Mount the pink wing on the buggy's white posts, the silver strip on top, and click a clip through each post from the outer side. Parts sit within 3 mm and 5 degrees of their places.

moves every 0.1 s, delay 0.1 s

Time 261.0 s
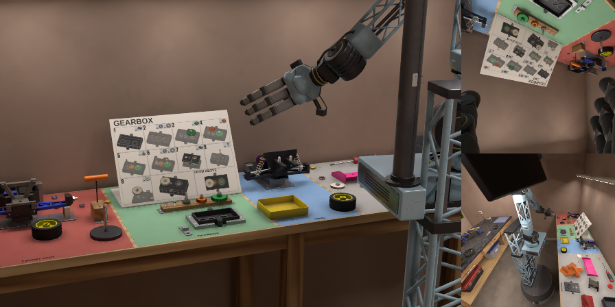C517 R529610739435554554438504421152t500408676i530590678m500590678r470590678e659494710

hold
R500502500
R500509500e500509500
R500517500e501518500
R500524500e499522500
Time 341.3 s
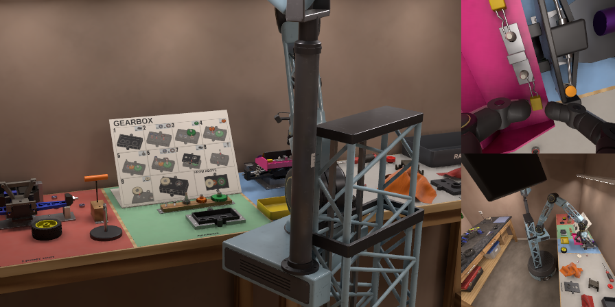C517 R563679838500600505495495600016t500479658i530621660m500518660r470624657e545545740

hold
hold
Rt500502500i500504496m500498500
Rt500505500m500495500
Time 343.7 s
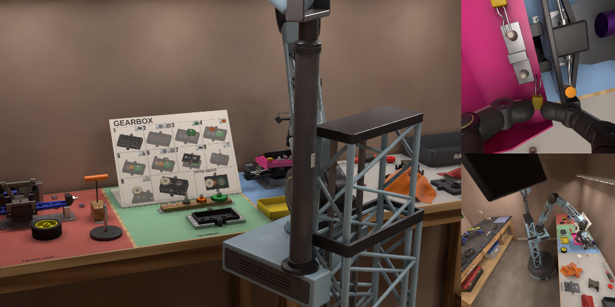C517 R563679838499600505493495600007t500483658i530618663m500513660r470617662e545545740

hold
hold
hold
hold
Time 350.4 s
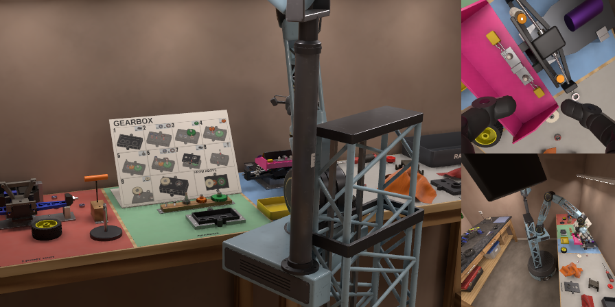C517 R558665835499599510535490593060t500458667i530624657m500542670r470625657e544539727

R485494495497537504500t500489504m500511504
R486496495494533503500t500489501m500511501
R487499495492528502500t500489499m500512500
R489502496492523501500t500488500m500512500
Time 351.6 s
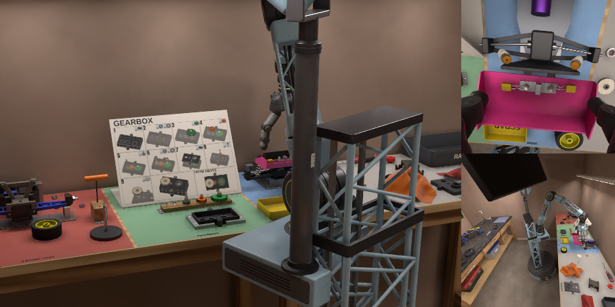C517 R547664831499600499592501538141t500417676i530624657m500581678r470625657e535541729

hold
R500500500500501500500
hold
hold
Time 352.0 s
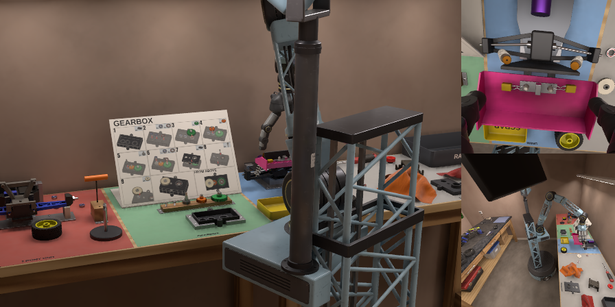C517 R547664831499600499592501538142t500416676i530624657m500582678r470625657e535541729

R500509501501499500500
R501518501502499499500
R501521501
R500519500
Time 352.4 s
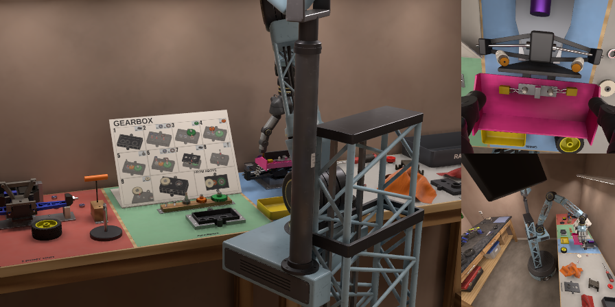C517 R547670831500600500592500539142t500416676i530624657m500582678r470625657e534542732

R500516500
R500512500
R500506500
hold
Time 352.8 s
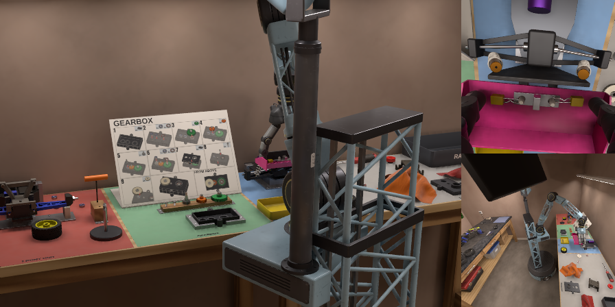C517 R547676831500600501592500539142t500416676i530624657m500582678r470625657e533544734

hold
Rt500502500m500499500
Rt500506500m500495500
Rt500509500m500492500
Rt500511500m500490500
Rt500509500m500489500
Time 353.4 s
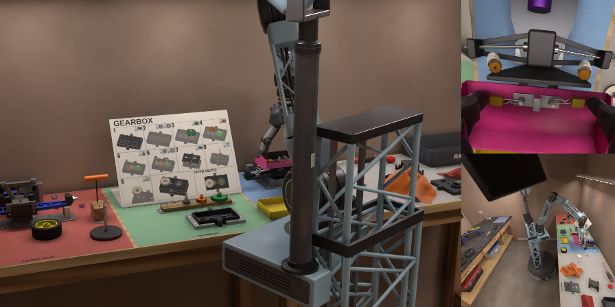C517 R547676831500600501592500538134t500420676i530624657m500578678r470625657e533544734

Rt500508500m500496500
Rt500506500m500495500
Rt500500501m500492501r500499501
Rt500511502i500495505m500473501r500494505
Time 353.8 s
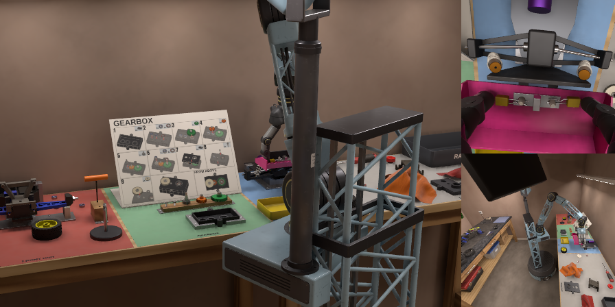C517 R547676831500600501592500538119t500428676i530624657m500570678r470625657e533544734

Rt500523502i500493506m500456497r500493506
Rt500529500i500493506m500453494r500493506
Rt500525499i500492506m500462495r500492506
R499502499t500518499i500492506m500471497r500492506
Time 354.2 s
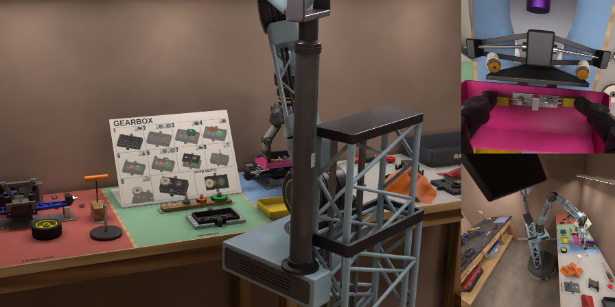C517 R548675832500600501592499538105t500432677i530619662m500560679r470619662e533544734

Rt500500498i500508493m500507499r500508493
Rm500508499
Rt500500499m500508499
hold
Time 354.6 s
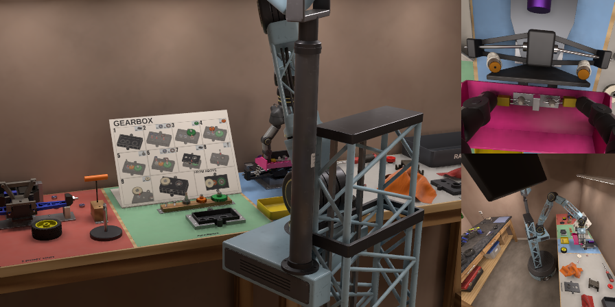C517 R547675831500600501592500538109t500432676i530620661m500564678r470620660e533544734

Rm500503500
R500500500t500499500m500503500
Rt500495500m500506500
Rt500490501m500509500
Rt500489501m500512500
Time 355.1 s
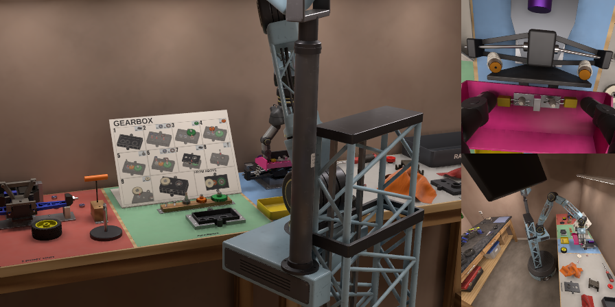C517 R547676831500600501592500538119t500430675i530625657m500572678r470625657e533544734

Rt500493500m500506500
Rt500497500m500501500
Rm500497500
Rm500497500
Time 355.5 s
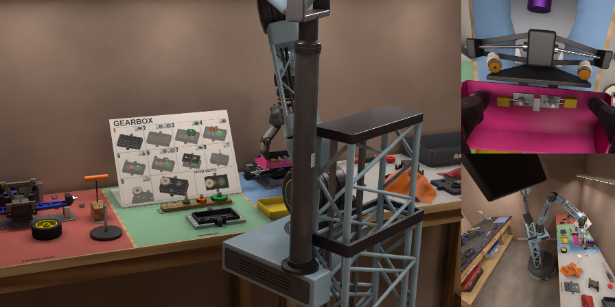C517 R547676831500600501592500538135t500422676i530625657m500580678r470625657e533544734

R500496500
R500486500
R500475499501500500500
R501464496503500500500
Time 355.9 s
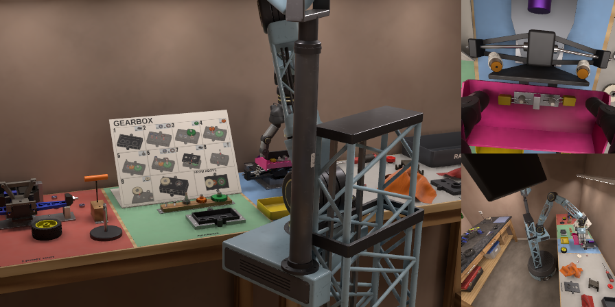C517 R547673831500600501592500538133t500421676i530625657m500577678r470625657e534543733

R501459493506500501500
R501462489510500502500
R502469487513500502500
R502473486514500502500
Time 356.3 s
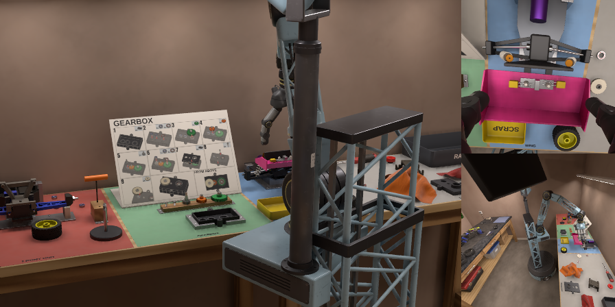C517 R547657829499599510592497538133t500421676i530625657m500577678r470625657e541537718

R502474486513500502500
R502477488512500501500
R501482490510500501500
R500489494506500501500
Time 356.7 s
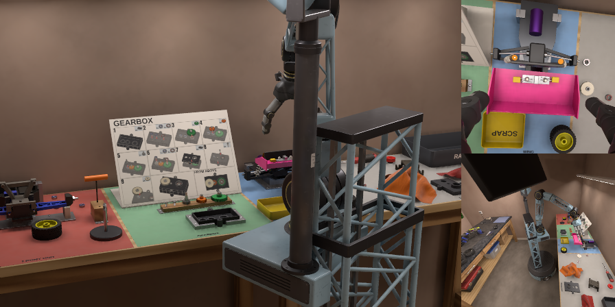C517 R548646824497595530592492537133t500421676i530625657m500577678r470625657e554532698

hold
hold
hold
hold
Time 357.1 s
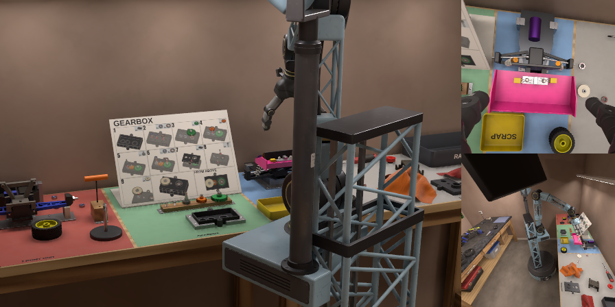C517 R548643822496594535593490537133t500421676i530625657m500577678r470625657e558531692

hold
hold
hold
hold
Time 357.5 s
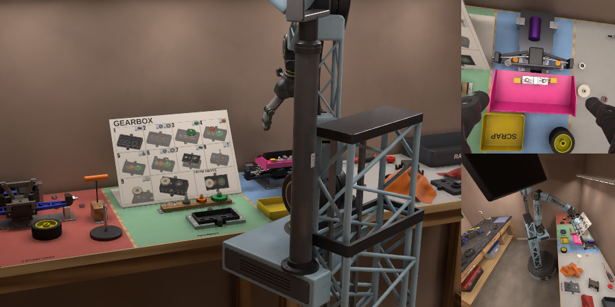C517 R548643822496594535593491537133t500421676i530625657m500577678r470625657e558531692

hold
hold
hold
hold
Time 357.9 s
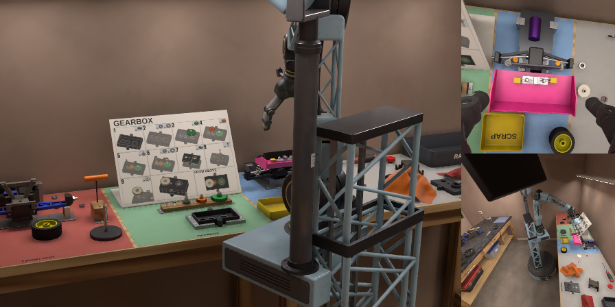C517 R548643822496594535593491537133t500421676i530625657m500577678r470625657e558531692

done
